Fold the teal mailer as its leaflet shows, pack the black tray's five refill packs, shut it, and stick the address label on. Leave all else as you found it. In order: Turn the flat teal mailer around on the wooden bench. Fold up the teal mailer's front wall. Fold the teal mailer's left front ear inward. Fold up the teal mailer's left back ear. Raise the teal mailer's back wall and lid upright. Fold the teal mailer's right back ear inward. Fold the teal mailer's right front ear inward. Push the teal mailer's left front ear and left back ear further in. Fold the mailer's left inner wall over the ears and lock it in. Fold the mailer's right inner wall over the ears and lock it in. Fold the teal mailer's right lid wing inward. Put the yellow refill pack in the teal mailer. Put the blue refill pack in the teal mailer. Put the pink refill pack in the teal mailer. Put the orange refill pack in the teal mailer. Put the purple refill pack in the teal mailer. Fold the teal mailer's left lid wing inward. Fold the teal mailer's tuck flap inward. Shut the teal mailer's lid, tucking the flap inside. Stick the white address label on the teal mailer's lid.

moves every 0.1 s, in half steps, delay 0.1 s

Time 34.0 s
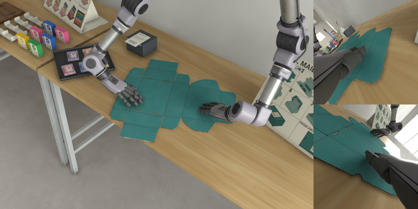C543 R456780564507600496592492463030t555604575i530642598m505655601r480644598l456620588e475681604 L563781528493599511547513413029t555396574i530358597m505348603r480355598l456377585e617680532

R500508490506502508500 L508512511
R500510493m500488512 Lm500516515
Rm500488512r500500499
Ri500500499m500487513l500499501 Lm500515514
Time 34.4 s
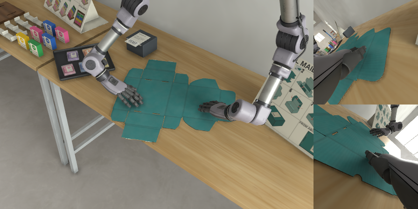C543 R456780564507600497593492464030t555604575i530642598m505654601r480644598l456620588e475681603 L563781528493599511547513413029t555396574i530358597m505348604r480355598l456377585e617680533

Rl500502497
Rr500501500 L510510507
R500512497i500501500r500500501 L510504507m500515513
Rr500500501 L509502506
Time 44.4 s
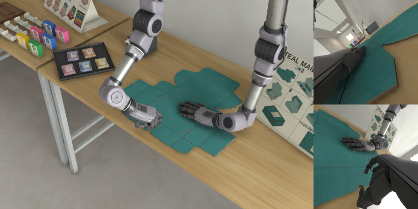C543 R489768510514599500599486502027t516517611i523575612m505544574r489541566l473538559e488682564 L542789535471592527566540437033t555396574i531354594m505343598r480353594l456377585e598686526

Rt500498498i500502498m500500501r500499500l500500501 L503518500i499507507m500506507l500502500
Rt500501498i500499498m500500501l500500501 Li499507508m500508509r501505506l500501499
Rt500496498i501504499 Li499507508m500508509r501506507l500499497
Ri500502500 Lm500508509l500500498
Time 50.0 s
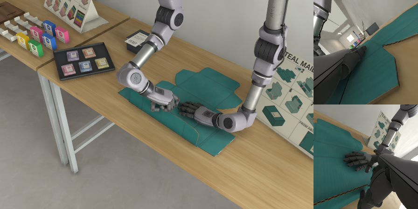C543 R508763530514599499599486498030t514515608i524577610m505544574r489540566l473538559e512687588 L541789535469591528565541437030t556396575i530357597m505347602r480356598l456378586e597686526

R517520530502522499500 Lm500511511
R504516519502526499500t504501500
R499514513500528500500 Lr501509509
R499514513500526500500
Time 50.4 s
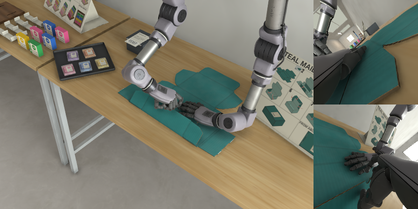C543 R509765533513599497597486482028t514517607i524577610m505544574r489540566l473538559e514687595 L541789535469591528565541437030t556396575i530357597m505346602r480356597l456378586e597686526

R501516514502524499500t504499501 Lr501509510
R501514514502518499500t505498501
Rt506496502 Lm500512512r501509509
Lr501508509
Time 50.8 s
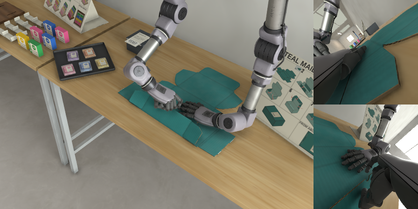C543 R508766533513599495595487471026t513519607i524577610m505544574r489540566l473538559e515687599 L541789535469591528565541436030t556396575i530357597m505346601r480356598l456378586e597686526

R505512514502502499500t507495502
Rt508494502
Rt508493502 Lr501508508
Rt508493502 Lr501507507
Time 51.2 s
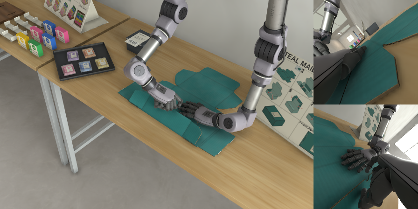C543 R508766533512599495595487470027t514518608i524577610m505544574r489540566l473538559e515687599 L541789535469591528565541437030t556396575i530357597m505346601r480355598l456378586e597686526

R493500510500504497500t508493502 Lr501508508
R474478499500510497500t508494502 Lr501507507
R451456491500514497500t507496501
R432442488500516497500t503499500 Lr501508508
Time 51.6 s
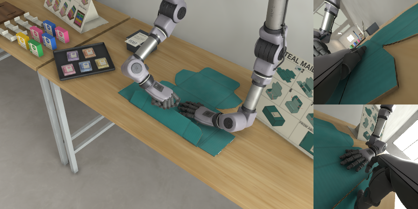C543 R503760532513599495593486465033t521512610i524577610m505544574r489540566l473538559e512687600 L541789535469591528566541437030t556396575i530357597m505346601r480355598l456378586e597686526

R416444497500514500500t502500500 Lm500513513
R412452508501510502500t501501500
R405460520503506508500t495503499
R407474529506502515500t493504499
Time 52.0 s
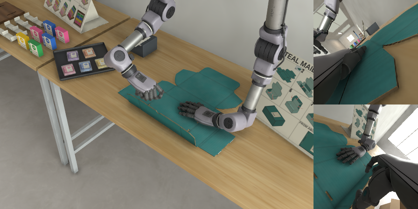C543 R481749534509600495590490457032t520514609i524577610m505544574r489540566l473538559e499686605 L541789535469591528566541437030t556396575i530357597m505346602r480356598l456378586e598686526

R410484536510500520500
R408490540512500523500
R411492541512498526500 Lr501508507
R411492541512498526500
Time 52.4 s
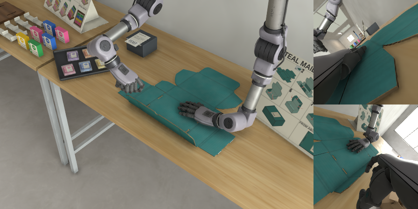C543 R463746542493600503590507458029t516516609i524577610m505544574r489540566l473538559e487683611 L541789535469591528566541437030t556396575i530357597m505346602r480356598l456378586e597686526

R412494542512498526500
R412492542513498528500 Lr501509508
R423494537512498523500 Lr501509509
R437496529509498518500
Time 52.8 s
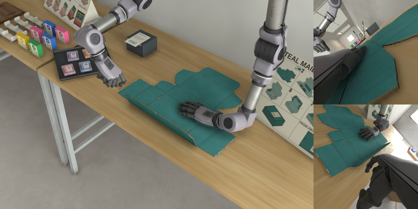C543 R442745552473596512587530461029t516516609i524577610m505544574r489540566l473538559e477679615 L541789535469591528566542437030t556396575i530357597m505346602r480356598l456378586e597686526

R458498521507498512500
R483498507
Li498515513
Lm500513512
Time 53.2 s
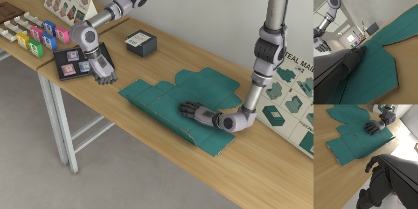C543 R438744554469594514586534462029t516516609i524577610m505544574r489540566l473538559e474678616 L541788535469591528566542437029t556396575i530357597m505347602r480356598l456378586e597686526

Lr501508509
hold
Lr501507508
hold
L505522496r501506507
hold
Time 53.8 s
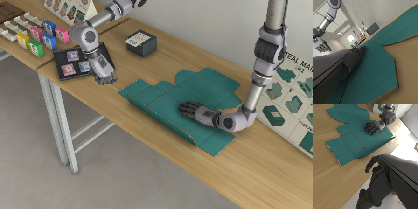C543 R438744554469594514586534462029t516516609i524577610m505544574r489540566l473538559e474678616 L541788535469591528566542437029t556396575i530357597m505347602r480356598l456378586e597686526

Lr501507507
hold
Lr501506506
Rt513508503i501507502m500500505r500500501 Lr501506506
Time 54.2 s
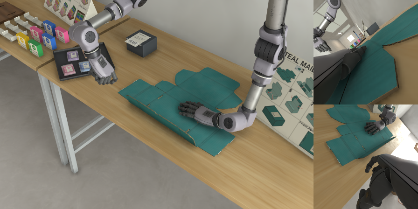C543 R438744554469594514586534462029t516516609i524577610m505544574r489540566l473538559e474678616 L541788535469591528566542437029t556396575i530357597m505347602r480356598l456378586e598686526

Rt536526502i503532506m500511532r500499515l500499506 Li498514513
Rt548548490i505549499m500554550r499525547l499507528 Lr501506506
Rt536562473i505548489m500598526r494576547l492543543
Rt504563464i503529486m500594492r492597516l484579522
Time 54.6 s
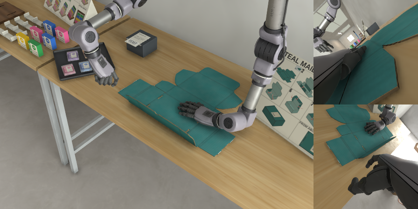C543 R438744554469594514586534462032t562551607i528619614m505576623r489550603l473539580e474678616 L541789535469591528566541437029t556396575i530357597m505347602r480355598l456378586e597686526

Ri502513490m500554476r493577482l484574494
Rt486518489i501508492m500515488
Rt491506498m500505495r499511490
R499506498t496502499
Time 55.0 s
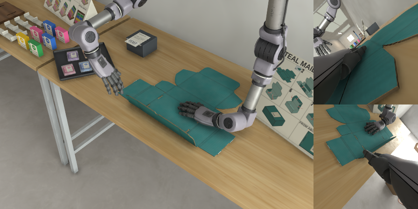C543 R438744554469594514586534462029t558602575i530642599m505651604r480643599l456620587e474678616 L541789535469591528566541437030t556396575i530357597m505346602r480355598l456378586e597686526

R492526493r500501499l500501499
R489550488500502503500t498501499
R494570492 Li498514514
R506578505
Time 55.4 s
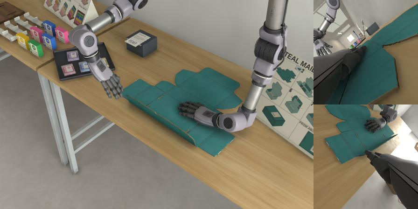C543 R436752552468594514586535461030t555604574i530643597m505654602r480644598l456622585e476680611 L541789535469591528566541437030t556396575i530357597m505346602r480355598l456378586e597686526

R535556524t502499500
R562530544t501500500
R577512550500504500500 Li498515514
R578504549500512500500
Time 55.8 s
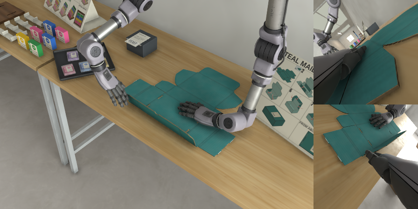C543 R445763559468594514585535461029t556604574i530643597m505654602r480645598l456622585e484680618 L541789535469591528566541437030t556396575i530357597m505346602r480355598l456378586e597686526

R574500543500520500500 Lm500513513
R568500535499524498500t501500500 Lr501506506
R561500522499528498500 Li498515513
R558500515500532500500t499500500m500501498 Lr501506506
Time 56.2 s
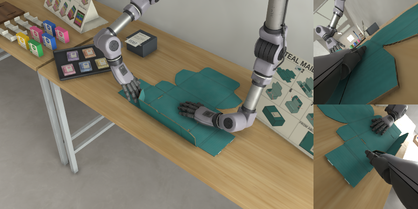C543 R462763568472594520576535445029t557604574i530643597m505652603r480645598l456622585e494677629 L541788535469591528566542437030t556396575i530357597m505346602r480356598l456378586e597686526

R555500504500532500500t497501501m500501498 Li498513512r501506506
R554500500499532498500 Li498514512r501506506
R552500497499530498500t495502500 Lr501506506
R554500495500530500500t497501500m500503497 Lr501506506
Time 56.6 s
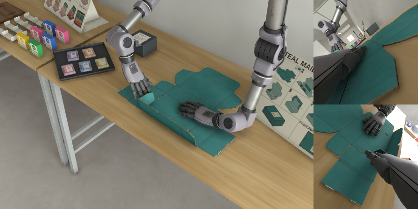C543 R472763569476594525563535430028t555604575i530643597m505652603r480644598l456622585e503676634 L541789535469591528566541437030t556396575i530357597m505346602r480356597l456378586e597686526

R554500485500530500500t501500500 Li498515513r501506506
R548498477500528500500m500501499r500502498 Li498514513
R536484478500520500500m500499501 Lr501507507
R522466489t501500500 Lm500514513r501507507
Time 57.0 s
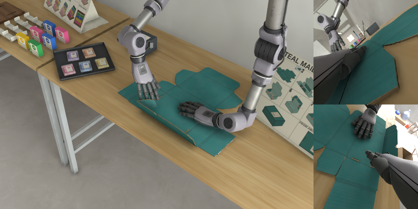C543 R484762567482594530546535418029t555604574i530643597m505654601r480644599l456622585e513675634 L541789535469591528566541437030t556396575i530357597m505346602r480356597l456378586e597686526

R498440501499494498500r500502498 Li498515514
R481422511499484498500t501500500 Lr501507508
R474426512500482500500t501500500 Lr501506507
R482444509502484499500t499500500 Li498514514r501507507
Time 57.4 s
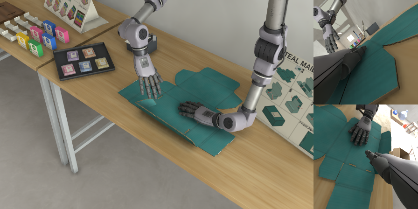C543 R482748567481594528550534421029t556604574i530643597m505653602r480646596l456622585e507671641 L541788535469591528566541437029t556396575i530357597m505347602r480356598l456378586e597686526

R489470505502490499500r500499501 Lr501506507
R496490501
Rt501500500r500499501
Li498515514r501505506
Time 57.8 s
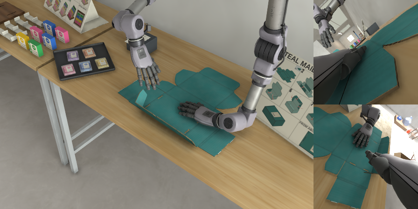C543 R480742568480594528555534424029t555604574i530643597m505653602r480645597l456622585e503670642 L541788535469591528566542437030t556396575i530357597m505347602r480355598l456378586e597686526

Lr501506506
Lr501506505
hold
R497500500 Li498515513r501506506
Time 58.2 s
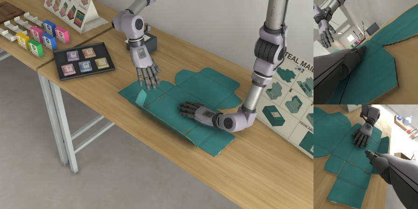C543 R480743568480594528555535424029t556604574i530643597m505653602r480645598l456622585e503670642 L541788535469591528566541437030t556396575i530357597m505347602r480356598l456378586e597686526

Lr501507507
Li498514512r501507507
hold
Lr501507507
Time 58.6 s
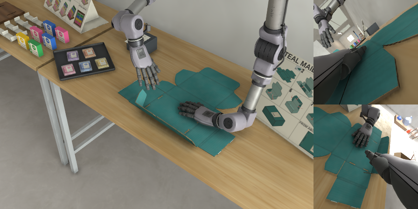C543 R480742568480594528555535424029t556604574i530643597m505653602r480645598l456622585e503670642 L541788535469591528566541437029t556396575i530357597m505347602r480356598l456378586e597686526

Rt504498501i500498502m500499502 Lr501507507
Rt519481511i499490510m500477517r501491508l500499501 Lr501507507
Rt521453530i498480519m500430522r505454523l504483513 Li498514513r501507507
Rt499426544i497473521m500401488r508411505l513440515 Lr501507507
Rt456412539i497474516m500423457r507413464l516421484 Lr501507507
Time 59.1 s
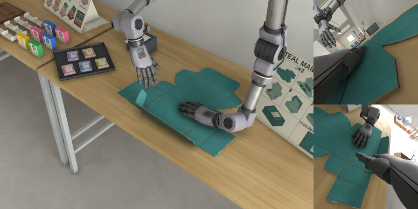C543 R480742568480594528555535424027t576559604i528624615m505579621r485592620l461596602e503670642 L541788535469591528566541437029t556396575i530357597m505347602r480356598l456378586e597686526

Rt442430520i498481509m500465453r504448450l512441460
Rt455461504l504478462
Rt480482497l500497484 Lr501507508
Rt492493498r500500494l500500495 Lr501507508
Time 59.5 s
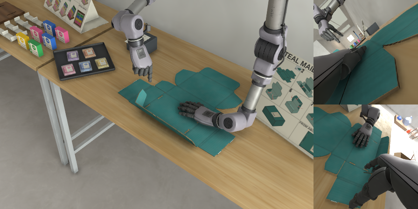C543 R480742568480594528555535424068t517489624i525601626m505544575r489540570l473537561e503670642 L541788535469591528566541437029t556396575i530357597m505347602r480356598l456378586e597686526

Rt497497499 Li498513513r501506507
Lr501507507
R500504503497498500500t500503501i500499500 Lr501506506
R495508506494498495500t500506502i500496500 Lr501506506
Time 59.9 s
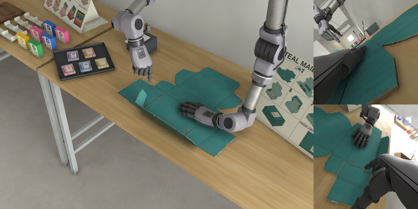C543 R480743568480594526556533424066t515489624i525597627m505544574r489540566l473538560e503670642 L541789535469591528566541437030t556396575i530357597m505347602r480356598l456378586e597686526

R489512513490496490500t500509501i500494499 Li498513512r501506507
R486516515487494489500t500511500i500496498 Lr501506507
R486518518486494488500t500511498i500497498 Lr501507507
R486518518485494486500t500510494i500496497 Lr501505506
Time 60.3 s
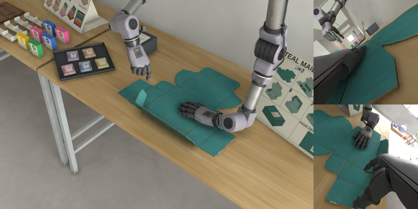C543 R478746571487597518561522424051t516502624i525591626m505544574r489540566l473538560e497667646 L541789535469591528566541437030t556396575i530357597m505347602r480355598l456378586e597686526

R484518519483492487500t500510490i500493493 Lr501505505
R484518519483492487500t500509487i500491489 Lr501507506
R484520519483492487500t500504493i500491487 Lr501506506
R483520517483494487500t500504494i500496493 Li498513512r501506505
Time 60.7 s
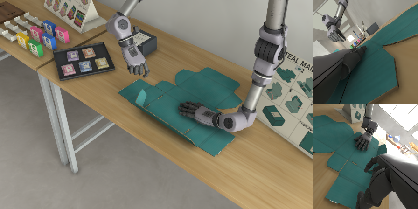C543 R474751575498600504567504426032t516514611i524578612m505544574r489540566l473538560e494665647 L541788535469591528566542437029t556396575i530357597m505347602r480356599l456378586e598686526

R483520517485494486500t500501499i500500501 Li498513512r501506504
R483522517486492488500t500505498i500497501m500500499r500500499l500500499 Lr501506504
R486530518486494488500t500500499i500499498m500499500r500499500l500500499 Lr501506504
R488544521487494489500t500501500i500498499r500500499 Lr501507506
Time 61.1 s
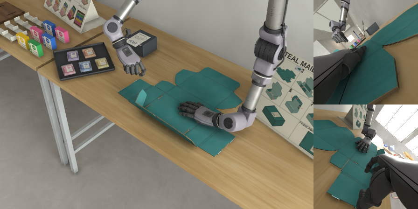C543 R471756579508599493570490429029t516517609i524577611m505543574r489540566l473538559e491667645 L541789535469591528566541437029t556396575i530357597m505347602r480356597l456378586e597686526

R491552519491496494500t499499499i500500497r500500501l500500501 Li498513512r501506505
R493552515496498498500i500500498 Lr501507506
R497542510 Lr501506506
R498534507 Lr501506506
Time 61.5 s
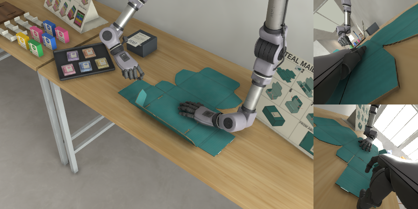C543 R470767582510599490571486431029t515516608i524577609m505543574r489540567l473538560e491672638 L541789535469591528566541437030t556396575i530357597m505347602r480357597l456378586e597686526

R499524506 Lr501505506
Lm499514513r501505506
Lm499514513r501506507
Lm499514513r501506506
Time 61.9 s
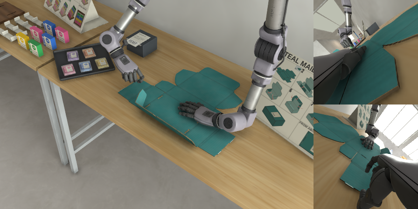C543 R469769583510599490571486431029t515516608i524577609m505543574r489540567l473538560e491673636 L541789535469591528566541437030t556396575i530357597m505347602r480356597l456378586e597686526

Lm499514513r501506507
R502510499 Lm499514513r501506507
R502528499502498499500 Lm499514513r501506507
R500534497 Lm499514513r501506507
R499524498 Lm499514513r501505506
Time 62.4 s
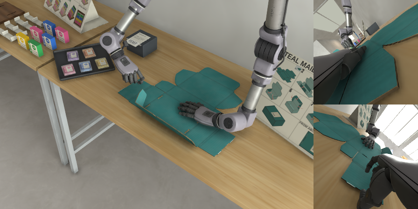C543 R470773582510599491571486431029t515516608i524577609m505543574r489540567l473538560e491675632 L541789535469591528566541437030t556396575i530357597m505347602r480356598l456378586e597686526

R500514500 Lr501505506
Lm499514514r501506506
R502502496 Lm499514514r501505506
R505502494 Lm499514514r501505506
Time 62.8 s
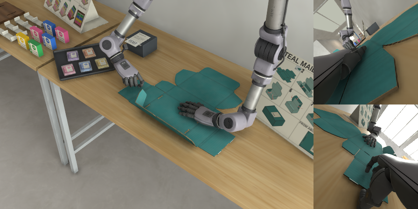C543 R470775583510599491571486431029t515516608i524577609m505543574r489540567l473538560e490676631 L541789535469591528566541437030t556396575i530357597m505346602r480355598l456378586e598686526

R508500491 Lm499514513r501505506
R510500490t501500501 Lm499513513r501506506
R510502490 Lm499513513r501505505
R510502490 Lm499514513r501504504
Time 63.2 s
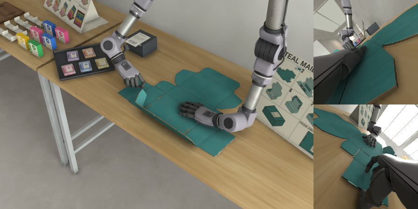C543 R471775581510599491572487431030t516515608i524577609m505543574r489540567l473538560e492676631 L541789535469591528566541437030t556396575i530357597m505346602r480355598l456378586e598686526

R511502492 Lm499513513r501505505
R510502493 Lm499513513r501505505
Lm499514513r501505505
Rt500503499 Lm499513512r501505505
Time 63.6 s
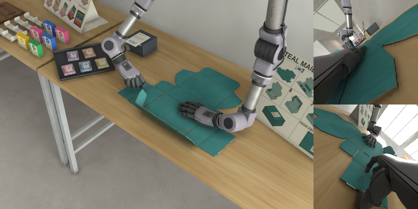C543 R472775580509599492572487431031t516514609i524577609m505543574r489540567l473538560e492676631 L541789535469591528566542437030t556396575i530357597m505346602r480356597l456378586e598686526

Rt500504499 Lm499513512r501505505
R508500494 Lm499514513r501505505
R510492493 Li498513513m499514513r501505506
R510482490t500505498 Lm499514513r501506506
R510476490t500506498 Lm499514513r501505506
R512472489t500507497 Li498513512m499514513r501505505
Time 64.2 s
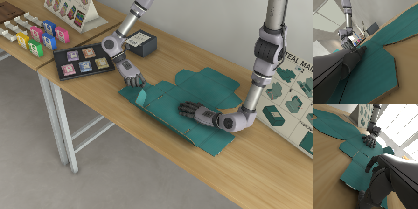C543 R472772580509599492572487431032t516513610i524577609m505543574r489540567l473538560e493675633 L541789535469591528566542437029t556396575i530357597m505347602r480356598l456378586e598686526

R515468487 Li498512511m499513513r501505505
R519466481t500508497 Lm499513513r501505505
R523466478t500507497 Li498513512m499513513r501505505
R528468474t500507497 Lm499514512r501505506
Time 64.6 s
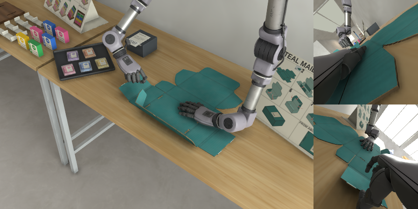C543 R473765579509599492572488431030t516515609i524577609m505543574r489540567l473538560e494672639 L541789535469591528565542437029t556396575i530357597m505347602r480356598l456378586e597686526

R532470469 Lm499513512r501505506
R537474466 Lm499514512r501505505
R538478464t500501500 Lm499513513r501505505
R534474482t500499501 Lm499513513r501505505
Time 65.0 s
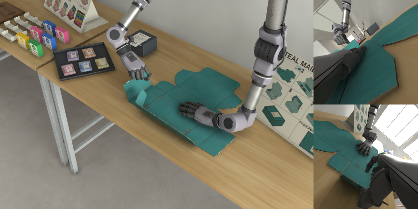C543 R481758572510599491572487431024t516521606i524577609m505543574r489540567l473538560e498671640 L541789535469591528566542437030t556396575i530357597m505347601r480356597l456378586e597686526

R525460514t500496502 Li498513512m499514513r501505506
R534470540t500496502 Lm499514513r501505506
R561502547 Lm499514513r501505506
R580536541 Lm499514513r501505506
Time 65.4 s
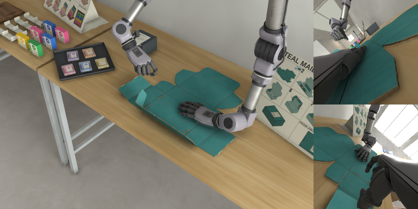C543 R487752577510599491572487431028t515517608i524577609m505543574r489540567l473538560e503665648 L541789535469591528566541437030t556396575i530357597m505347602r480355598l456378586e598686526

R576558533t500499500 Lm499514513r501505505
R555566521 Lm499514513r501504504
R531564509 Lm499514513r501504504
R513546501 Lm499514514r501505505
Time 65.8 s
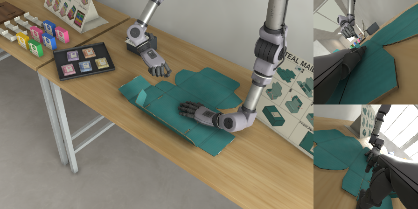C543 R502766583510599491571486431029t515516608i524577609m505543574r489540567l473538560e513668644 L541789535469591528566541437030t556396575i530357597m505346601r480355597l456378586e597686526

R503522498 Lm499514514r501505506
R500504500500500500500 Lm499515514r501505506
Lm499515514r501505506
Li498514513m499515514r501505505
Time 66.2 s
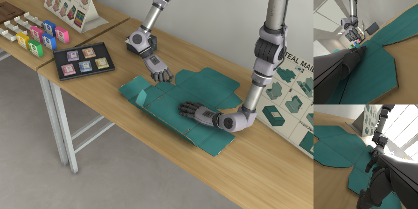C543 R502769583510599491571486431029t515516608i524577609m505543574r489540567l473538560e514669643 L541789535469591528566541437030t556396575i530357597m505346602r480355597l456378586e597686526

R500510500 Lm499515514r501504505
R497528500 Lm499515514r501505505
R499532498 Lm499515514r501504504
R500524500 Lm499515514r502506506
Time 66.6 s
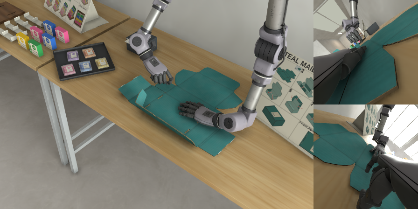C543 R502773583510599490571486431029t515516608i524577609m505543574r489540567l473538560e513671640 L541789535469591528566541437030t556396575i530357597m505346602r480355597l456378586e598686526

R500514500 Lm499515514r501505505
Lm499515514r501505505
R500502497 Lm499515514r501505505
R504502495 Lm499515514r501505505
